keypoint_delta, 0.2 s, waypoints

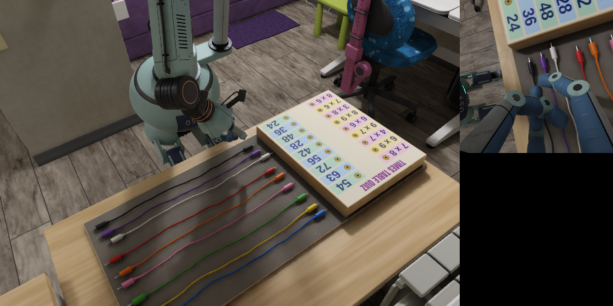R -22 665 709, 48 81 32, -12 43 -90, 18, tips 0 28 103, 10 6 147, -10 6 147. Base. Camera 780, -5 72 69, 100 7 0

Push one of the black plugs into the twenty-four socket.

R496516499514489498503493514t500500500i500500500m500500500 B500500500
